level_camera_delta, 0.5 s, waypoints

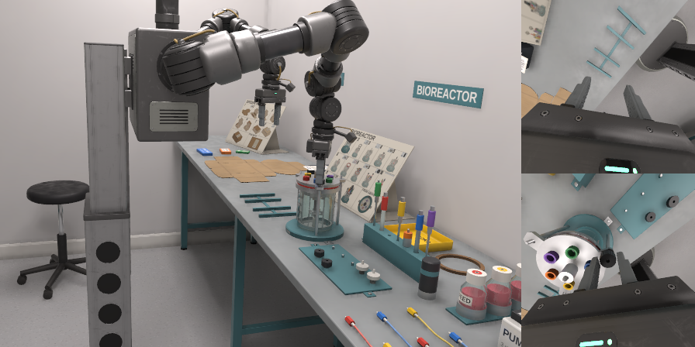R 193 355 1420, 0 100 0, -21 0 -98, 32. L 42 245 1785, 0 100 0, -76 0 -65, 60. Base. Camera 552, 1 24 97, 100 -5 0

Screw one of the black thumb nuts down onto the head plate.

R501500500500485500482 L500499500 B500500500
